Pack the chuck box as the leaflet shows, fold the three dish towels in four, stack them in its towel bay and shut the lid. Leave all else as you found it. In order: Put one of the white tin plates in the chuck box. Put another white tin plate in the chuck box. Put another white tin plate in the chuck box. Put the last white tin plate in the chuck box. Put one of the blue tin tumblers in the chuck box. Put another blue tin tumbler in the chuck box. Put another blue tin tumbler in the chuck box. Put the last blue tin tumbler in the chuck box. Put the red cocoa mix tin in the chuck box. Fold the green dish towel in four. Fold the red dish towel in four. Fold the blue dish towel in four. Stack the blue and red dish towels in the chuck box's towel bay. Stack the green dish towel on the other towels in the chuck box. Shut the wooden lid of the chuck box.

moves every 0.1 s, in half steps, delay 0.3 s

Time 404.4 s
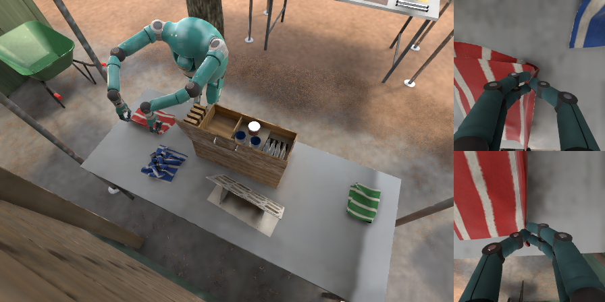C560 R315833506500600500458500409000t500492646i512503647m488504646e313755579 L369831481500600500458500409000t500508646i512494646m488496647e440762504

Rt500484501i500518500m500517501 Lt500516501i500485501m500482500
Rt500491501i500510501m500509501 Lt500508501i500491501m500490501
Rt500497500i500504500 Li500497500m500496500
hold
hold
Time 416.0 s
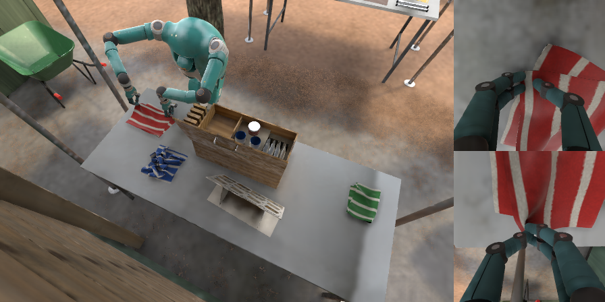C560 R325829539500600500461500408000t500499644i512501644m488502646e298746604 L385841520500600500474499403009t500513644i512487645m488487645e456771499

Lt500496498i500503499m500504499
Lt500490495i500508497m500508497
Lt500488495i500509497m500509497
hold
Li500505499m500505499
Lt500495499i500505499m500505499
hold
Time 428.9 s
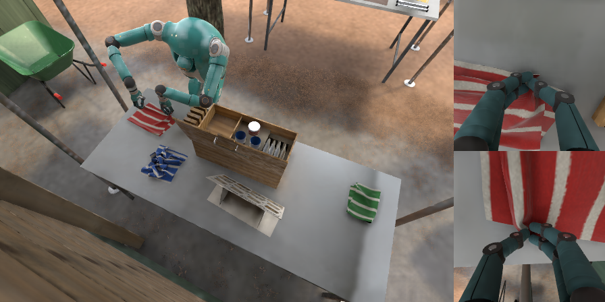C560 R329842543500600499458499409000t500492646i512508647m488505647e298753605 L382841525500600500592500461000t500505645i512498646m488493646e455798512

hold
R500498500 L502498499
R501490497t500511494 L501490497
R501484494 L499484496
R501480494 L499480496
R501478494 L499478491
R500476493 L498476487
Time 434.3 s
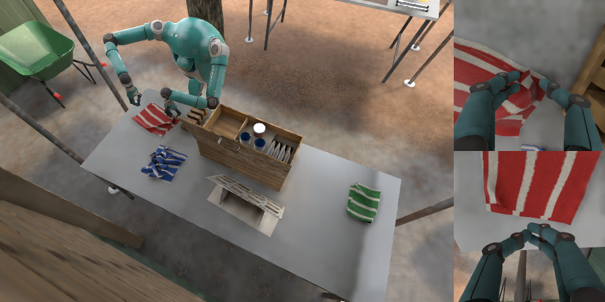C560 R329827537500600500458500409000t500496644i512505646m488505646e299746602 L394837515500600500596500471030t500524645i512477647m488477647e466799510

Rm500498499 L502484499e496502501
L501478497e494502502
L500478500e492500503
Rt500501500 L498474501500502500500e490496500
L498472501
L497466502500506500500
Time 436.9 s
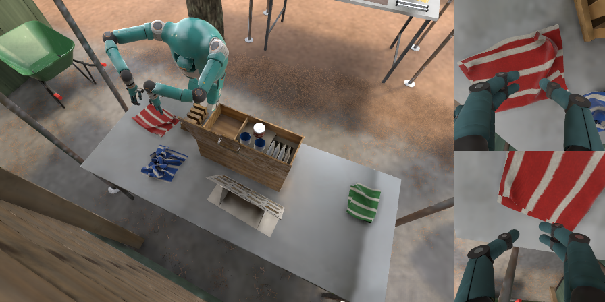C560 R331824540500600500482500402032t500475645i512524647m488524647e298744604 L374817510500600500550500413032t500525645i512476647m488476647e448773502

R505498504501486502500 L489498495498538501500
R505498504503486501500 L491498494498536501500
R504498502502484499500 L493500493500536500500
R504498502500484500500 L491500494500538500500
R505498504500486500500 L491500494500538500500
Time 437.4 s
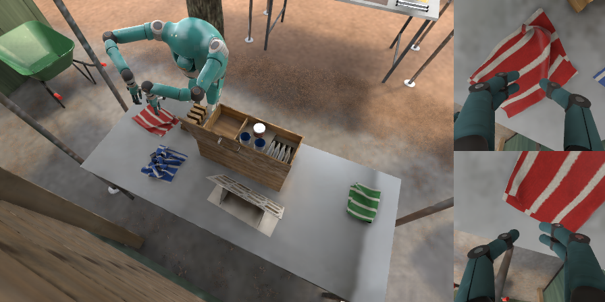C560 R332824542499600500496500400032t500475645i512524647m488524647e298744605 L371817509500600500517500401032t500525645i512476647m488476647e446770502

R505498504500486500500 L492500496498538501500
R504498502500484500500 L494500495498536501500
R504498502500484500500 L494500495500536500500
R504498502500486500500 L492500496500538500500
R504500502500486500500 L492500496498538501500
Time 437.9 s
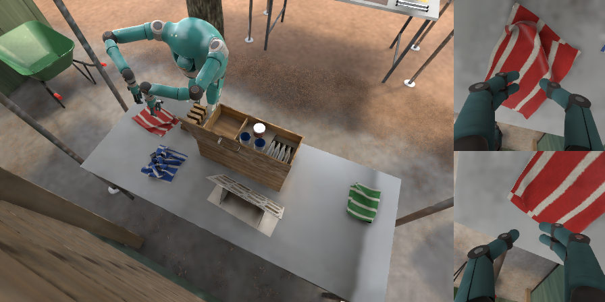C560 R334823542500600500511500401032t500475645i512524647m488524647e298744605 L369817507500600500482500402032t500525645i512476647m488476647e444767502

R504500502500484500500 L494500495498538501500
R505498504500484500500 L494500495500536500500
R505498504500486500500 L492500496500536500500
R504498502500486500500e500492500 L493500497500538500500
R504498502500486500500 L493500497500538500500
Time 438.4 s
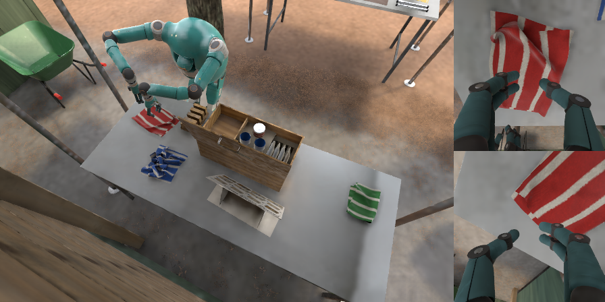C560 R335823543500600500525500403032t500475645i512524647m488524647e298744605 L368817505500600500449500414032t500525645i512476647m488476647e442766503

R504498502500486500500 L494500495498536501500
R504500502500484500500 L493500493498536501500
R504500502500484500500 L493502493500538500500
R505498504500486500500 L492502496500538500500
R505498504500486500500 L494500495500536500500
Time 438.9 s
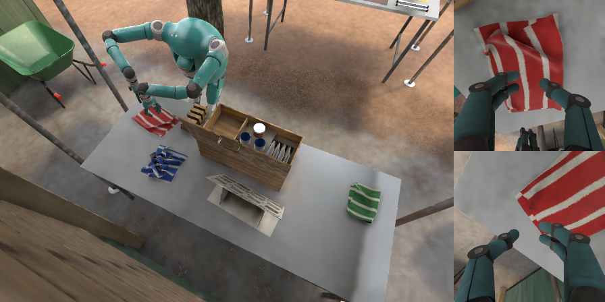C560 R336822544500600500538500407032t500475645i512524647m488524647e298743605 L366817504500600500423500437032t500525645i512476647m488476647e441764503

R504498502500484500500 L494498495498538501500
R504500502500484500500 L494500495498538501500
R506500501500486500500 L492500496500538500500
R504498502500486500500 L492500496500536500500
R504498502500484500500 L492500496500536500500
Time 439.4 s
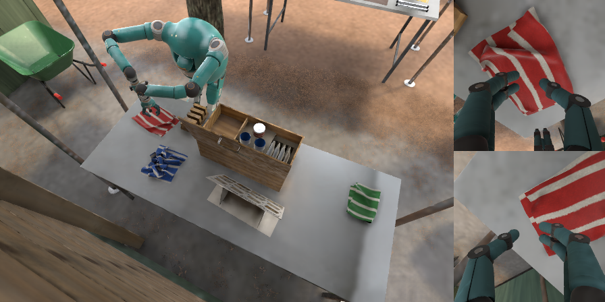C560 R337822545500600500551500414032t500475645i512524647m488524647e298743605 L364817503500600500405500468032t500525645i512476647m488476647e439762504

R505498504500484500500 L494500495500538500500
R505500504500486500500 L494500495498536501500
R503500501 L496500498498522501500
hold
hold
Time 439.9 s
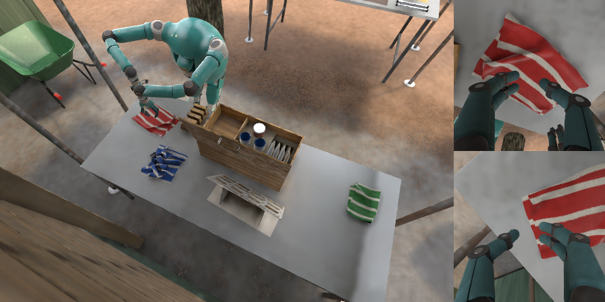C560 R338822545500600500563500422032t500475645i512524647m488524647e298743605 L362817501500600500400500502032t500525645i512476647m488476647e437761505

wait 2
L502500499
R502500499500498500500 L503500498 B500500499
R505500497 L506500498500498500500 B501499497
R508500494500498500500 L511500498 B501499496
R510500493500498500500 L514500495500498500500 B502499494
R514500492500496500500 L520500493500496500500 B502498492
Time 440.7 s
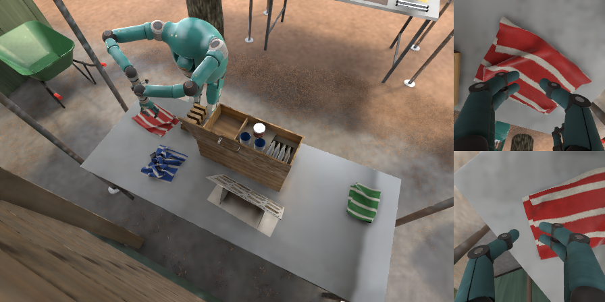C560 R338822545500600500564500423032t500475645i512524647m488524647e298743605 L362817501500600500400500509032t500525645i512476647m488476647e437761505

R516500488500496500500 L523500491500496500500 B503498490
R518500487500496500500 L526500491502494499500 B503497489
R522500486500494500500 L530500490502494499500 B504497487
R524500485500494500500e511498472 L534500489500494500500 B504497486
R527500482500494500500 L536500488500494500500e538510484 B505496484
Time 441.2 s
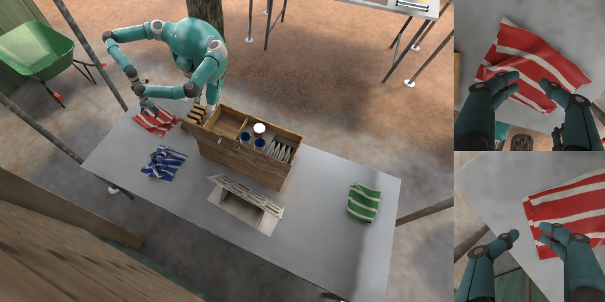C560 R339822545500600500564500424032t500475645i512524647m488524647e298744605 L362817501500600499400500508032t500525645i512476647m488476647e437761502

R531500481500492500500 L540500487500494500500 B505496483
R531502481500492500500 L541502488500492500500 B505496481
R534500478500492500500 L545498486500492500500 B505495480
R537498479500492500500 L550500484502492499500 B506495479
R537500479500492500500 L549500484502492499500 B506495478
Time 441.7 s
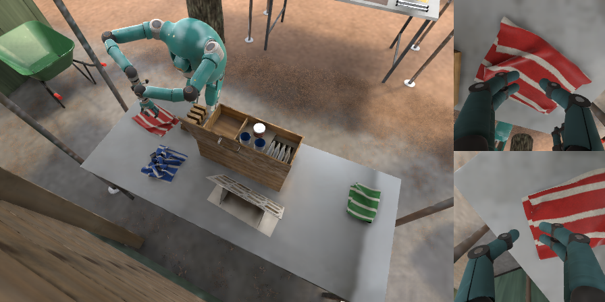C560 R339822545500600500565500424032t500475645i512524647m488524647e297744604 L362817501500600500400500508032t500525645i512476647m488476647e437763496

R537500475500492500500 L552502483500490500500 B506495478
R539500475500490500500 L553500484500490500500 B507495477
R540500475500490500500 L554498484500490500500 B507495476
R540500475500490500500 L555500482501490499500 B507494476
R541500475500490500500e521498459 L556500482501490499500 B507494476
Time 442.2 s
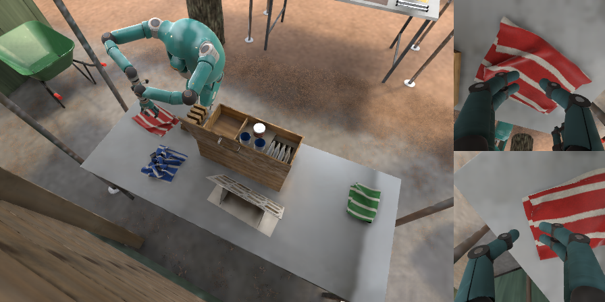C560 R339822545500600500564500424032t500475645i512524647m488524647e296746604 L362817501500600500400500508032t500525645i512476647m488476647e436763489

R543500475500490500500 L556500484500490500500 B507494476
R543500474500490500500 L557500484500490500500 B506494476
R542500476500490500500 L555500482500492500500 B506494476
R541500477500490500500 L555500484501492498500 B507495476
R539500475500492500500 L554500484501490498500 B507495476
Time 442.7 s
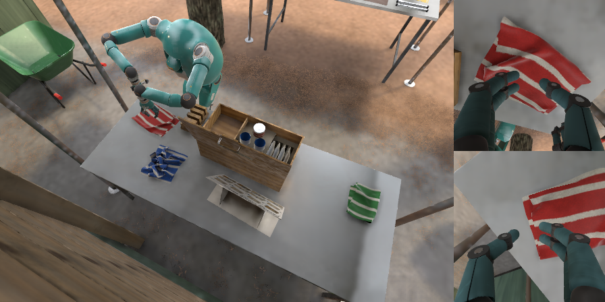C560 R339822545500600500565500424032t500475645i512524647m488524647e295747603 L362817501500600500400500508032t500525645i512476647m488476647e435763482

R538500474500492500500 L552500482500490500500 B507495477
R538500476498490499500 L550500483500492500500 B506495478
R537500480498490499500 L549498486500492500500 B506495479
R535500481500492500500 L548500487500492500500 B506495479
R533500479500492500500 L543500486500492500500 B505495480
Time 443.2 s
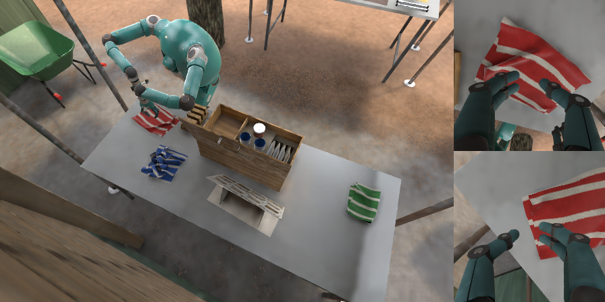C560 R339822545500600501564501424032t500475645i512524647m488524647e296748604 L362817501500600500400500508032t500525645i512476647m488476647e434762477

R530500479500492500500e519496472 L542500487499492497500 B505496482
R528498482500494500500 L541498488499492497500 B505496483
R527500483500494500500 L535500489500494500500 B505496484
R524502487500494500500 L531502491500496500500 B504497486
R521500487500496500500 L528500491500496500500 B503497488
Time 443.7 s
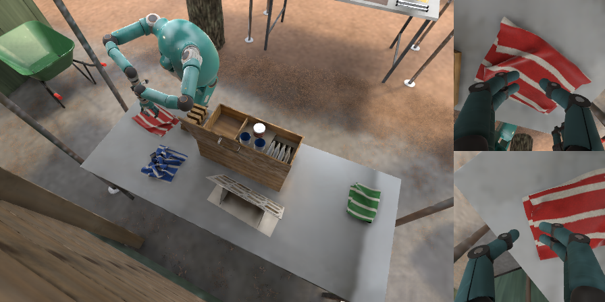C560 R339822545500600500565500424032t500475645i512524647m488524647e296749605 L362817501500600500400500508032t500525645i512476647m488476647e432758474

R520498489500496500500 L526498491500496500500 B503497489
R517498491500496500500 L522500494500496500500 B503498491
R511500492 L516500495500496500500 B502499493
R508502493500498500500 L512500495 B501499494
R507500495 L508500498 B501499496
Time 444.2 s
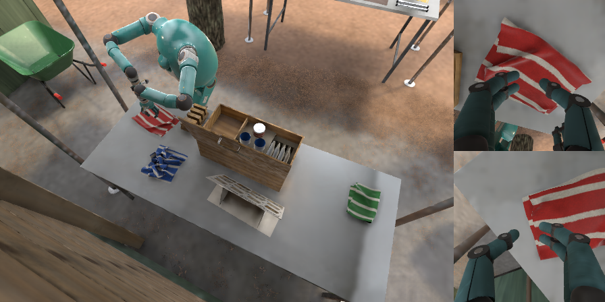C560 R339822545500600500565500424032t500475645i512524647m488524647e297749605 L362817501500600500400500508032t500525645i512476647m488476647e432755473

L505500498
hold
hold
hold
hold
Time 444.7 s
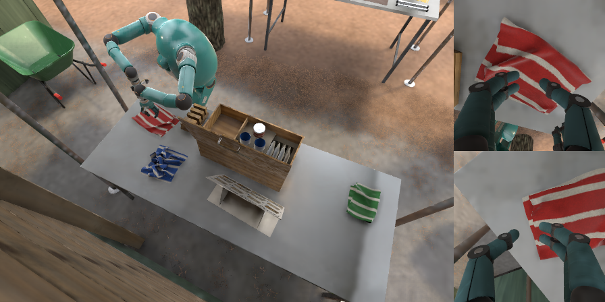C560 R339822545500600500565500424032t500475645i512524647m488524647e297749605 L362817501500600500400500508032t500525645i512476647m488476647e431754473

hold
R528506485500496500500 L490510497500514500500
R557512469500490500500 L480520494500526500500
R568514461500488500500 L479524493500532500500
R567514463500488500500 L479522493500532500500
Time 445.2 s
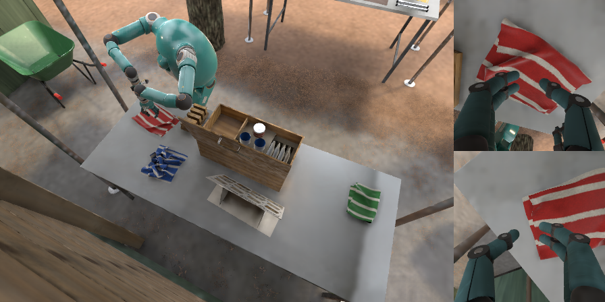C560 R339822545500600500565500424032t500475645i512524647m488524647e297749605 L362817501500600500400500509032t500525645i512476647m488476647e432754473

R566514464500488500500 L476522494500532500500
R566516464500488500500 L476522494500532500500
R564518463498490499500 L478526495499532502500
R560522468498490499500e552510461 L480532494499530502500
R545528474499492502500 L486540497500524500500
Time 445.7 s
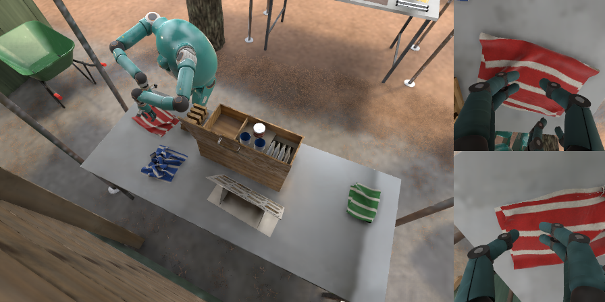C560 R357826535500600501573501431032t500475645i512524647m488524647e309753592 L356823499500600500408500538032t500525645i512476647m488476647e426759473

R533534479499494502500 L491542500500518500500
R524538483498496499500 L495540502500512500500
R521538486498496499500 L497536501499510502500
R516534490 L497530501
R513528493 L499524502500502500500
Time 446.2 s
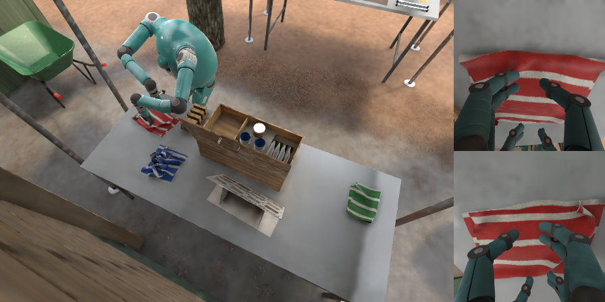C560 R370833527499600500578501437032t500475645i512524647m488524647e322757583 L352833498500600500419500558032t500525645i512476647m488476647e422764474

R505520496 L500518500
R501516498 L500514500
R500514500 L500512500
R500512500 L500510500
R499508502 L500506500
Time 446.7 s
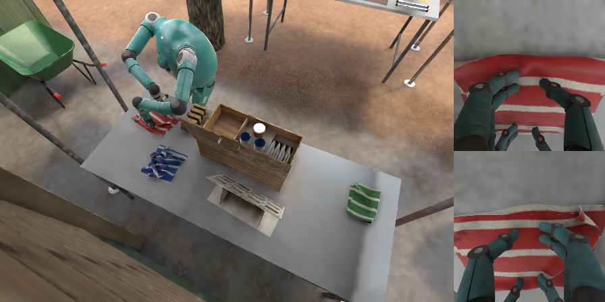C560 R373841525500600500579500438032t500475645i512524647m488524647e327763581 L351840498500600500421500561032t500525645i512476647m488476647e421768475

hold
hold
Rt500504500i500497501m500496500 Lt500496500i500504500m500504500
R499506502i500496500m500495500 Lt500495500i500505500m500505500
Rt500504500 Lt500495500
Rt500504500i500496500m500495500 L499504502t500495500i500505500m500504500
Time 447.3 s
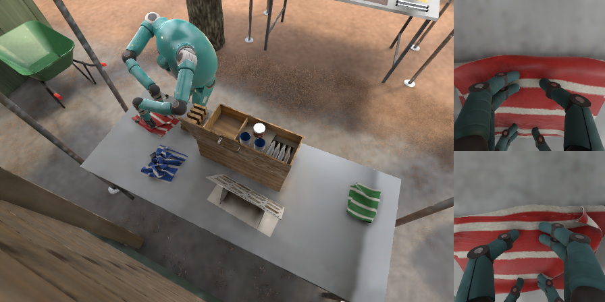C560 R373842525500600499579500438032t500475645i512523646m488523647e327764581 L351841498500600500421500561031t500525645i512476647m488476646e421769475

Rt500504500m500495500 Lt500495500i500504500m500504500
Rt500504500i500497500 Lt500495500i500504500m500504500
Rt500504500i500497501m500495500 Lt500495500i500504501m500504501
Rt500504500i500497501m500496500 Lt500495500i500504501m500504501
Rt500504500i500497500m500496500 Lt500495500i500504500m500504500
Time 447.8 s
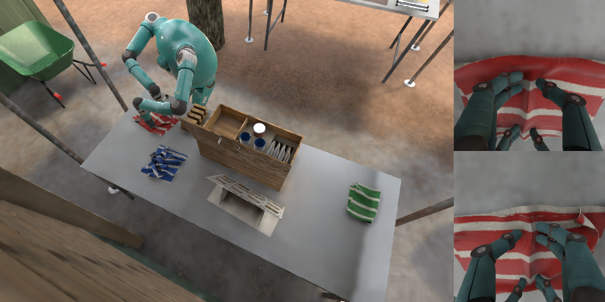C560 R373842525500600499579500438021t500480645i512518646m488518646e327764581 L351841498500600500421500561019t500518646i512482646m488482646e421769475

Rt500504500i500496500m500495500 Lt500495500i500505500m500505500
Rt500504500 Lt500495500i500505500m500505500
Rt500504500i500497501m500495500 Lt500495500
Rt500504500i500497501m500496500 Lt500494500i500505500m500505500
Rt500504501i500497501m500496501 Lt500494500i500505500m500505500
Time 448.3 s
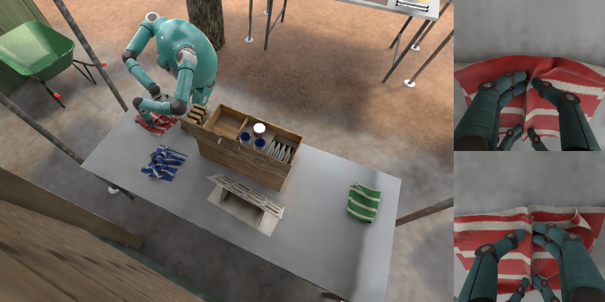C560 R373842525500600499579500438011t500485645i512514646m488512646e327764581 L351841498500600500421500561007t500511646i512488646m488487646e421769475

R498498499t500504500i500496500m500495500 L500498500t500493499i500505500m500505500
R498488499t500500499i500496500m500494500 L500488500500502500500t500498499i500506500m500501500
R498480499503498499500t500499499i500495500m500493499 L500478500i500507499m500501499
R500474500i500495500m500493499 L500472500i500508499
R497470501i500495500 L500470500t500488495i500506496m500508497
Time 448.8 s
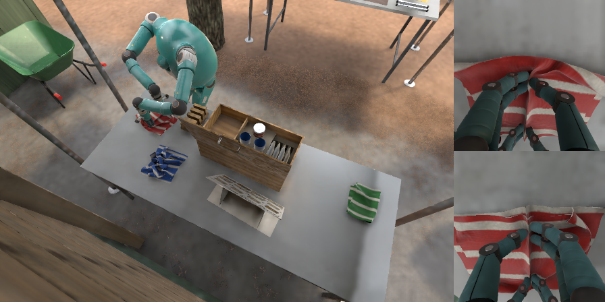C560 R373842525500600500579500438002t500489646i512509647m488508647e327764581 L351840498500600500421500561000t500508647i512491648m488490648e421769475

R495466502t500501500i500494500 L497466501t500482492i500510494m500513495
R494462503500498500500t500505498i500496498m500495498 L496462500502498501500t500478489i500513492m500516493
R492460503t500512495i500492495m500490495e487470502 L496460500
R495470502500498500500t500519492i500488493m500486493 L497470501500498500500i500515493
Rt500519492m500485493
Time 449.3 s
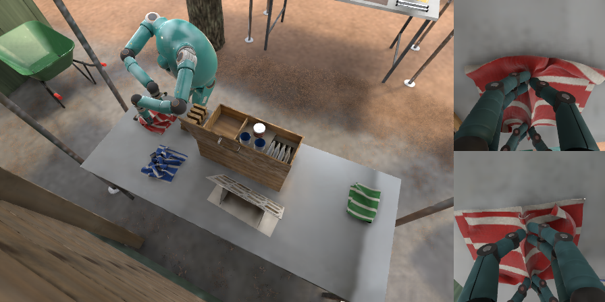C560 R373835525500600501579500439001t500486646i512504647m488503648e326760581 L351833499500600500421500562000t500508647i512493648m488491647e421765474

R500498500m500486493 L498498499m500514494
L498500499
hold
R499498502 L500496500
R493480505500498500500 L496480500500498500500
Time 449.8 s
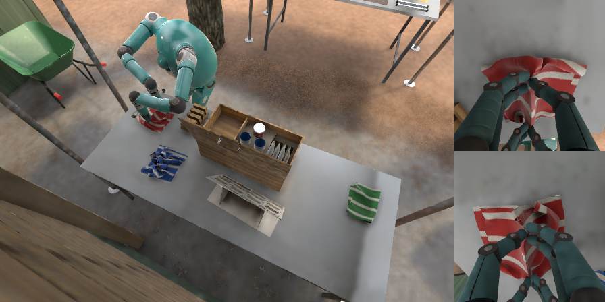C560 R371828526500600500580500440000t500488646i512502646m488502647e324756581 L350827499500600500421500561000t500507647i512493647m488492647e421763474

R485460508500494500500 L493464501500494500500
R482450509500494500500 L492454503500494500500
R481452510501494498500 L492454503500494500500
R478454511499492497500 L489454503499494497500
R473456513499492497500 L486456506497492496500
